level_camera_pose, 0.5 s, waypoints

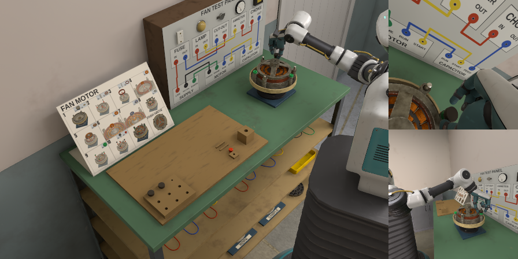R 327 944 1536, -1 100 1, -50 -1 87, 16, tips 16 25 125, 15 69 125, 7 43 73, -10 40 66, -21 39 60. Base. Camera 1098, -3 67 74, 100 4 0
R582736634499600501450499587016t500500500i500500500m500500500r500500500l500500500 B500500500

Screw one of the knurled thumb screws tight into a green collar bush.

R582736634499600501405499530015i499500500m500500499
